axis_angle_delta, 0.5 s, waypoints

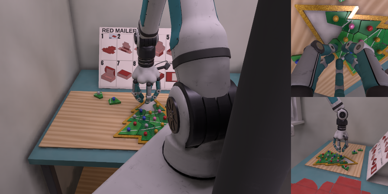R 423 -302 872, 0 0 -100, -24 97 0, 24, tips 0 -20 147, 19 -6 147, 11 16 147, -12 16 147, -19 -6 147. Base. Camera -73 354 1412, 51 -67 -55, -80 -60 0

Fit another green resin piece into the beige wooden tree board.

position: 18.4 1.9 0.9; rotation: 0.01 0.01 -1.00 6.6; gripper: 2.5; thumb: 0.0 0.0 0.0; index: 0.1 0.0 0.0; middle: 0.0 0.0 0.0; ring: 0.0 0.1 0.0; little: -0.1 0.0 0.0
base: 0.0 0.0 0.0
